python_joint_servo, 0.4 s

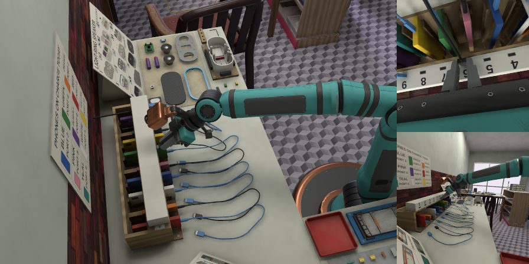R joints 31 3 99 25 35 -36, 757 -356 995, 71 -14 -69, 19 98 0, 15. Camera 889 310 1964, -21 -55 -81, -92 39 -3
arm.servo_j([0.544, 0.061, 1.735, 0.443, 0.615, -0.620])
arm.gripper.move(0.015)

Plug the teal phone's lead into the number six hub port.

arm.servo_j([0.537, 0.085, 1.707, 0.443, 0.619, -0.620])
arm.gripper.move(0.000)
